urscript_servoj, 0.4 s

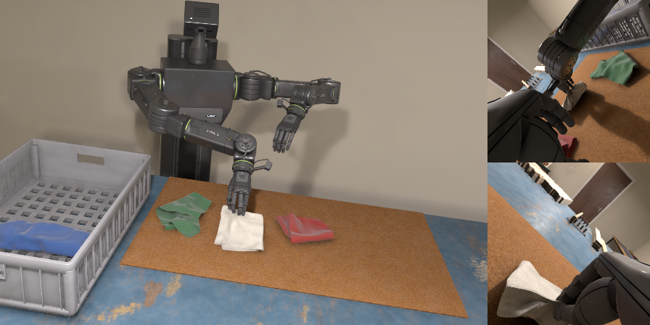R joints 87 -6 -96 55 39 -76 87, 677 59 72, 24 -8 -97, 93 -28 25, 0, tips 13 30 105, 17 42 105, 6 40 106, -11 38 102, -23 40 92. L joints 93 83 -81 129 92 -53 8, 445 233 177, 13 -12 -99, -75 63 -17, 40, tips 13 -13 104, 18 -66 105, 3 -65 105, -11 -66 102, -23 -68 92. Torso joints 621. Base. Camera 1890 -299 807, -88 25 -41, 23 97 10
servoj([1.5110, -0.0970, -1.6836, 0.9556, 0.6775, -1.3239, 1.5260]) # right
rq_move(255) # right
set_thumb([0.013, 0.030, 0.105]) # right
set_index([0.017, 0.042, 0.105]) # right
set_middle([0.006, 0.040, 0.106]) # right
set_ring([-0.011, 0.038, 0.102]) # right
set_little([-0.023, 0.040, 0.092]) # right
servoj([1.6302, 1.4473, -1.4180, 2.2493, 1.6086, -0.9163, 0.1422]) # left
rq_move(128) # left
set_thumb([0.013, -0.013, 0.104]) # left
set_index([0.018, -0.066, 0.105]) # left
set_middle([0.003, -0.065, 0.105]) # left
set_ring([-0.011, -0.066, 0.102]) # left
set_little([-0.023, -0.068, 0.092]) # left
set_torso([0.621])
set_base([0.000, 0.000, 0.0000])

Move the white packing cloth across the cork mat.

servoj([1.5418, -0.0917, -1.6796, 0.9377, 0.7012, -1.3126, 1.4991]) # right
set_thumb([0.015, 0.057, 0.093]) # right
set_index([0.016, 0.027, 0.099]) # right
set_middle([0.004, 0.032, 0.102]) # right
set_ring([-0.011, 0.039, 0.102]) # right
servoj([1.6230, 1.4499, -1.4238, 2.2523, 1.6000, -0.9065, 0.1422]) # left
set_index([0.018, -0.065, 0.106]) # left
set_middle([0.003, -0.066, 0.105]) # left
set_ring([-0.010, -0.067, 0.102]) # left
set_torso([0.625])
